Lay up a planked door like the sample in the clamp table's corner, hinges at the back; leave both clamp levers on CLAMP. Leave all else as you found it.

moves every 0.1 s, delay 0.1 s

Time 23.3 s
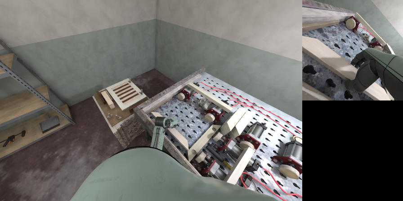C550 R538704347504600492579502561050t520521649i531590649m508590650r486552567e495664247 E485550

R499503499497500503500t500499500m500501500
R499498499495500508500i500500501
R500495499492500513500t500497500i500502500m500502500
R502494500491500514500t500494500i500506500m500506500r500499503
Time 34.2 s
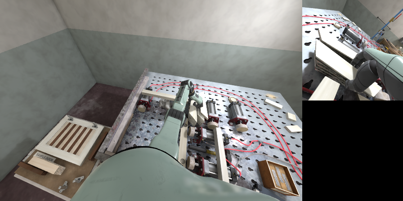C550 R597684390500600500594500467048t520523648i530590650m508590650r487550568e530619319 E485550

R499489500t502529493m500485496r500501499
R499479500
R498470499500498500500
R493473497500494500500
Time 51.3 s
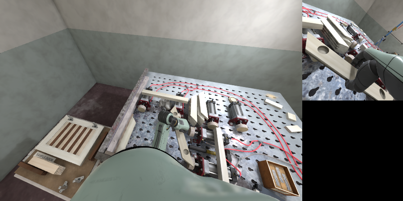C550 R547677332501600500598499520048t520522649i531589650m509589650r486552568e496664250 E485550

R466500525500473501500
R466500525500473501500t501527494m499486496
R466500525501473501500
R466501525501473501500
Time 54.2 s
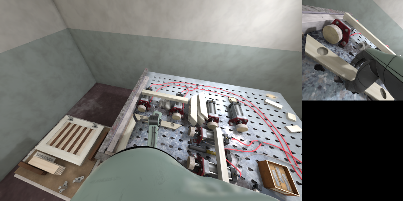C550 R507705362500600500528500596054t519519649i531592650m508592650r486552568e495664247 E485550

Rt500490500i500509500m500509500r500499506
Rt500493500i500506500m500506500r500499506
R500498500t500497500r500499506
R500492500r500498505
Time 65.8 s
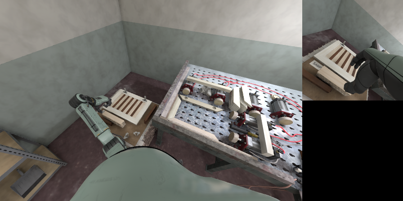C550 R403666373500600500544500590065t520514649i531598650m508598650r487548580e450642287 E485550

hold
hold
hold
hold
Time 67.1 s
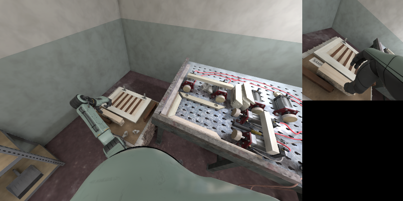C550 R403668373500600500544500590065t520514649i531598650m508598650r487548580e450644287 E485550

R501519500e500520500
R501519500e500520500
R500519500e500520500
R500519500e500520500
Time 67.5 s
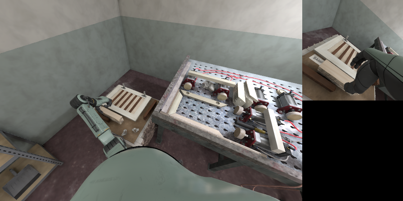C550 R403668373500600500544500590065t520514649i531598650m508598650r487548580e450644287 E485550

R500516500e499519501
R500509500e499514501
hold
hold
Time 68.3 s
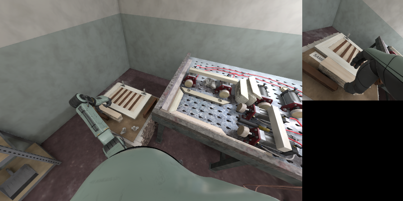C550 R403666373500600500544500590065t520514649i531598650m508598650r487548580e450642287 E485550

R503520506500503500500
R503526508500503500500
R502526507
R501522504500501500500t500501500i500498500m500498500
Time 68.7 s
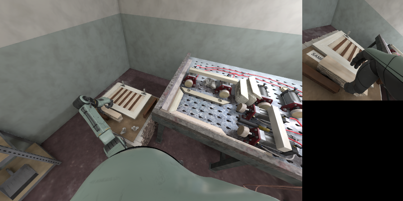C550 R404676376500600500547500588065t520514649i531598650m508598650r487548580e451643287 E485550

R501517501t500505500i500495500m500495500
R501512500i500495500m500495500
R500507500t500504500i500495500m500495500
R500502500t500504500i500496500
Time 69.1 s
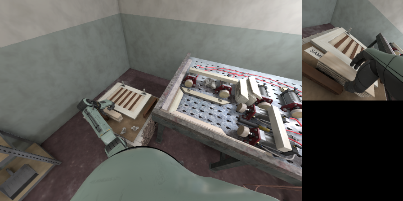C550 R405683376500600499547500588056t520518649i531594650m508593650r487548580e452643287 E485550

Ri500498500r500500499
Rt499500500i500499500m500499500r500500501
Rt500502500i500496500m500495500r500500501
Rt500504500i500495500m500495500r500500501
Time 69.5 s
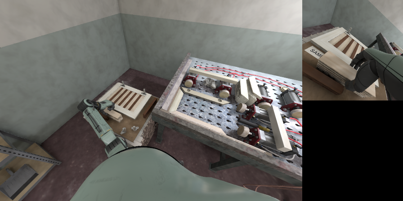C550 R405683376500600500547500588051t519521649i531591650m508590650r487548580e452644287 E485550

Rt500505500i500495500m500495500
Rt500502500i500499500m500499500r500500499
Rt500507499i500497499m500497499r500500497
Rt501512498i499495499m500495498r500500496
Rt501513498m500494498r500500496
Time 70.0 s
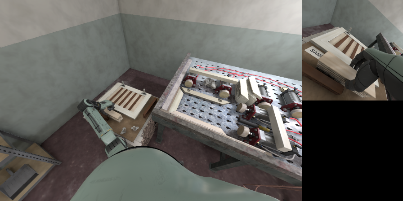C550 R405683376500600500547500588045t520523649i531587650m508587650r487548578e452644286 E485550

Rt501514498i499493499m500493498r500500496
Rr500500497
Ri500493499r500500497
Rr500501497
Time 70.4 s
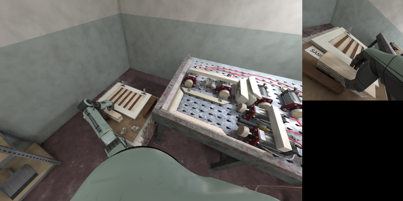C550 R405683376500600500547500588044t520523649i530587650m508587650r487548573e452644286 E485550

hold
R500498500r500501497
R501493500
R503486500r500501497
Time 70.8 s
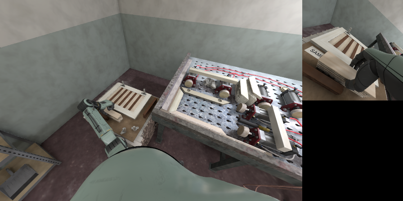C550 R405682376500600500547500588044t520523649i531586650m509587650r487550570e452644287 E485550

R511480501500501500500
R523477503500503500500
R538480505500504500500r500501499
R551484506500505500500
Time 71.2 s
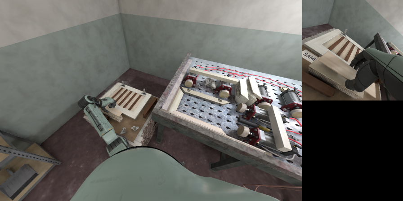C550 R415672377500600500551500586044t520523649i531586650m509587650r487551567e456645287 E485550

R557486505500506500500
R558486506500506500500
R557486506500506499500
R557486506499507499500
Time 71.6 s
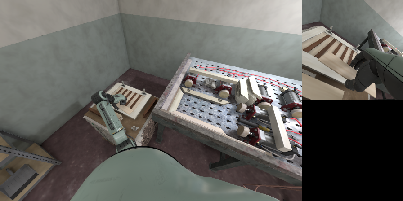C550 R440666380499600500558500581044t520523649i531586650m509587650r487551567e466649287 E485550

R557486506499508499500
R558487506500509499500
R558489506500511499500
R558491506500512499500
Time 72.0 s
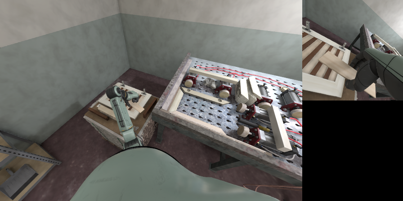C550 R466661382499600500569501572044t520523649i531586650m509587650r487551567e475650290 E485550

R558494507500513499500
R558497507500514499500
R559499506500515499500
R559500506500516499500
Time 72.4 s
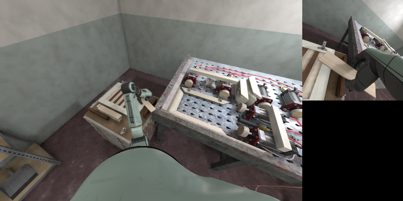C550 R492659384500600500583500556044t520523649i531586650m509587650r487551567e484649294 E485550

R559500507500517500500
R558499507500518500500
R559499506500518499500
R559500506500518499500
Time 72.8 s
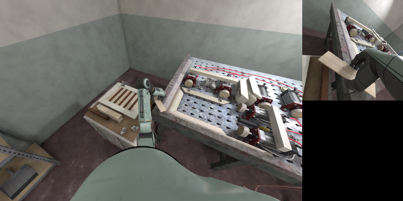C550 R519659387499600500595501532044t520523649i531586650m509587650r487551567e493646300 E485550

R558500506500519499500
R558499507500520499500
R559500507500522499500
R559502506501523499500
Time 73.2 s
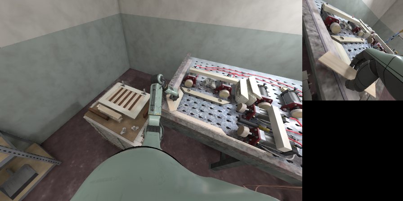C550 R545659390499600499600501501044t520523649i531586650m509587650r487551567e504639309 E485550

R555506506501522499500
R552511506500521499500
R545513505500519499500
R538514504501517499500
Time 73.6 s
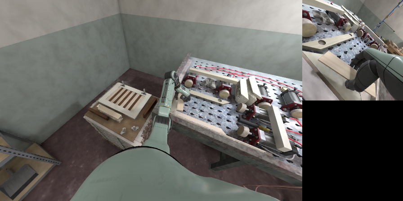C550 R568664392499600499595501469044t520523649i531586650m509587650r487551567e515628317 E485550

R531513504501514499500
R522509503500510499500
R513505502500506499500
R505502501
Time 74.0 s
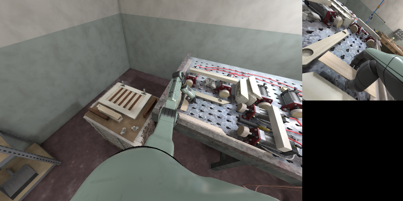C550 R579668393500600499589500454044t520523649i531586650m509587650r487551567e522619322 E485550

hold
R499499500501500500500
hold
R500500500
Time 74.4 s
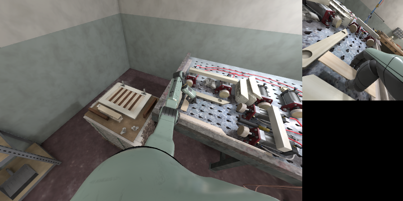C550 R579668393500600500588500453044t520523649i531586650m509587650r487551567e522619322 E485550

hold
hold
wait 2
R500505501
R501511501
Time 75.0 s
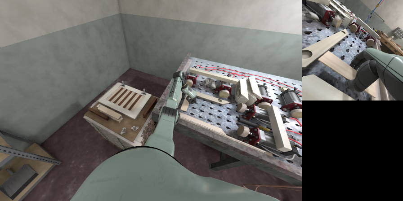C550 R579669393500600500588500453044t520523649i531586650m509587650r487551567e522619322 E485550

R501515501
R502516501
R501513501
R500508501t501510498i499495499m499495499
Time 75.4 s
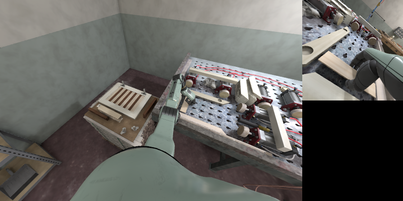C550 R580676393500600500588500453044t520523649i531586650m509587650r487551567e522618323 E485550

R500503500501500501500t500504500i500498500m500498500
R501500499501500502500t500499500i500501500m500501500
R500499500501500502500
R499498501502500503500i500501500m500501500
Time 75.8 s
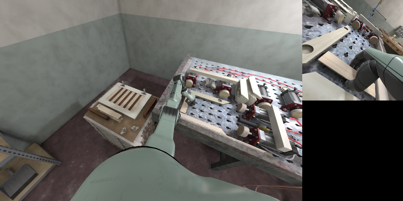C550 R580677394498600501588503453048t520521649i531588650m508588650r487551567e523618322 E485550

R499496500505500509500t500499500i500501500m500501500
R500495499507500515500t500497500i500503500m500503500
R499494500508500517500t500494500i500507500m500507500r500499504
R496494502508500516500t500492500i500509500m500509500r500499506
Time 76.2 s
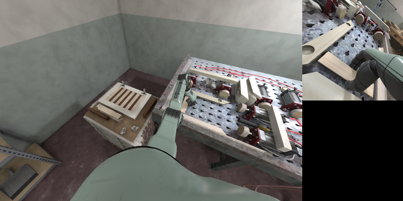C550 R579675394479597511586524454054t519518649i531592650m508592650r487551568e528619320 E485550

R491495505505500510500t500493500i500509500m500509500r500499507
R486497507502500504500r500499507
R484499508r500499506
R486500506r500499504
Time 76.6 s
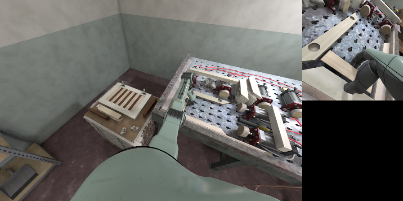C550 R574673397470594516583534456069t519512649i531600650m509600650r487549576e529619319 E485550

R491499505r500499502
R494499503
hold
hold
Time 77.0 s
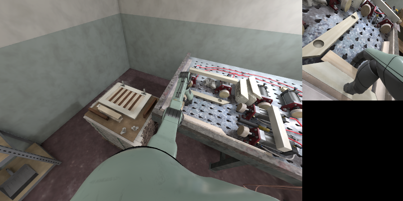C550 R570673399470594516583534456071t519511649i531602650m509602650r487548579e527619320 E485550

hold
R502495499
R504487498500499500500i499498500
R500476498500495500500
R493469499500489500500t500501500i500499500m500498500
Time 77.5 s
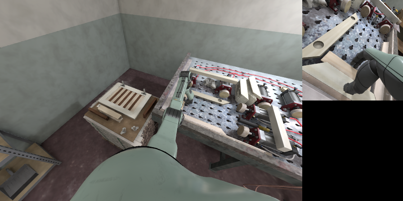C550 R571669398470594515584534457070t519511649i530600650m509601650r487548579e527619320 E485550

R485476500500482499500t500505500i500496500m500494500
R480488500499476498500t500508500i500493500m500491500
R478495500499474498500t500510500i500490500m500490500
R477495501500474499500t500510500i500489500
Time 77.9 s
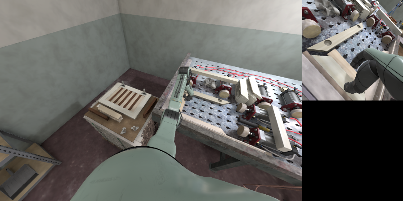C550 R564660398469595505594531484058t520517649i530595650m508593650r487548579e523624318 E485550

R477494500500474499500t500509500i500495500m500494500
R477494500500473498500t500503500i500495500m500495500
R478495500500473498500t500499500i500499500m500499500
R478495500500474499500t500503499i500496499m500497499
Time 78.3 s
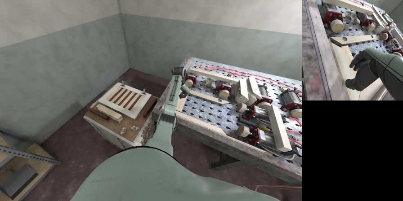C550 R554658397472596493593529523041t520526649i530586650m508586650r487548579e518630315 E485550

R477495500501474499500t500502500i500499500m500499500
R477496499501474499500t500502500
R477498499501474499500
R477500499501474499500
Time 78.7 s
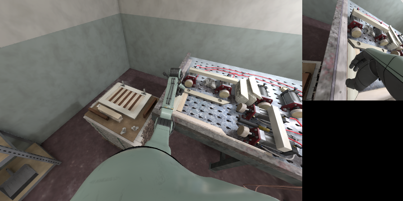C550 R544656397479597484577526558038t520527649i530584650m508585650r487548579e514634312 E485550

R477501499501474500500
R477501499501474500500
R477500499501474500500
R477501499501474500500
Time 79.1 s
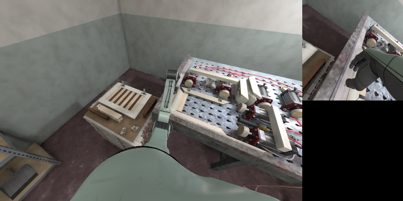C550 R534656396489597479547524585038t520528649i530585650m508585650r487548579e512637309 E485550

R477501499502474500500
R477501498502474500500
R477501498502474500500
R478501498502474501500
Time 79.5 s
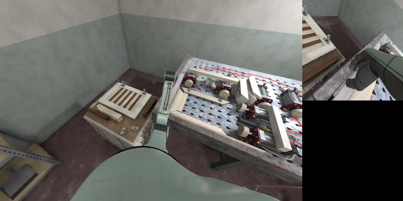C550 R524657396499598479510521597038t520528649i530585650m508585650r487548579e510639307 E485550

R478502498501474501500
R478503498501474501500
R477504498502473501500
R477505498502474501500
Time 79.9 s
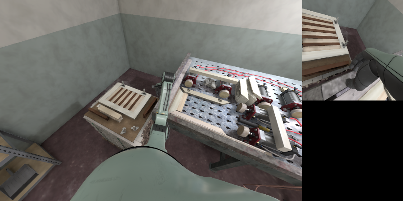C550 R515658395506598482470519593038t520528649i530585650m508585650r487548579e509640307 E485550

R477505498501474501500
R478505498501474502500
R479506498501474502500
R479507498501475502500
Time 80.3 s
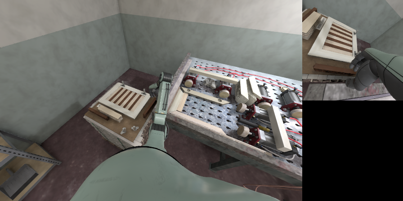C550 R505660395511599488435516574038t520528649i530585650m508585650r487548579e507639308 E485550

R481516498501478502500
R485525498500483501500
R492524499500491501500
R498517500500497501500
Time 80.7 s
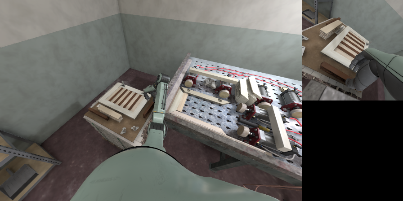C550 R497668394513599493415515551038t520528649i530585650m508585650r487548579e505639308 E485550

R501509500
hold
hold
hold
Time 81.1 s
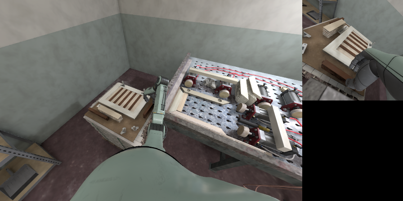C550 R497672394512599493414514550038t520528649i530585650m508585650r487548579e506639308 E485550

hold
R500505499
R499511499501500501500
R498519498501501502500
R499525498501501502500
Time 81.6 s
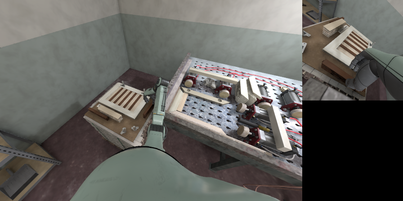C550 R497676394511599494415512551038t520528649i530585650m508585650r487548579e505641306 E485550

R499525498
R499520499501500501500t500502500i500497500m500497500
R499517499t500505500i500494500m500494500
R500512500t500505500
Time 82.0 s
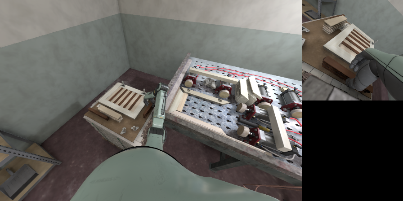C550 R496686393509599494415511551033t520530649i530582650m508582650r487548579e505643303 E485550

R500506500t500501500i500499500m500499500
Rt500505499i500497499m500497499
Rt500501500i500499500m500499500
Rt500502500i500498500m500498500
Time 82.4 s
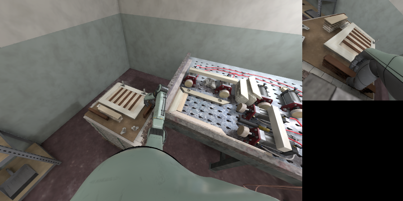C550 R496688393509599495415511551025t520534649i530578650m508578650r487548579e505644302 E485550

Rt500506499i500496500m500496499r500500498
Rt500502500i500497500m500497500r500500501
Rt500499500i500495500m500495500r500500501
Rt500505499i500498499m500498499r500500501
Rt501513497i499496498m499496498r500500497
